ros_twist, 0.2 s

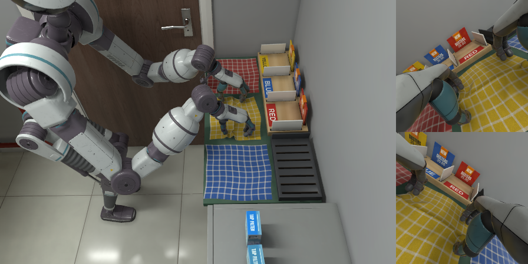R 730 -102 27, 1 0 -100, 100 -1 1, 63, tips 21 16 153, 30 100 154, 6 100 154. L 721 86 27, 1 0 -100, -100 0 -1, 64, tips 21 -16 153, 30 -100 155, 6 -100 155. Base. Camera 687 -977 1125, -8 62 -78, 100 3 -8

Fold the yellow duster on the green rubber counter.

right_twist: {linear: {x: 0.000, y: 0.000, z: -0.014}, angular: {x: 0.00, y: 0.00, z: 0.00}}
right_gripper: {position: 0.064}
right_thumb: {thumb_x: 0.000, thumb_y: 0.000, thumb_z: 0.000}
right_index: {index_x: 0.000, index_y: 0.000, index_z: 0.000}
right_middle: {middle_x: 0.000, middle_y: 0.000, middle_z: 0.000}
left_twist: {linear: {x: 0.000, y: 0.000, z: -0.015}, angular: {x: 0.00, y: 0.00, z: 0.00}}
left_gripper: {position: 0.064}
left_thumb: {thumb_x: 0.000, thumb_y: 0.000, thumb_z: 0.000}
left_index: {index_x: 0.000, index_y: 0.000, index_z: 0.000}
left_middle: {middle_x: 0.000, middle_y: 0.000, middle_z: 0.000}
cmd_vel: {linear: {x: 0.000, y: 0.000}, angular: {z: 0.00}}
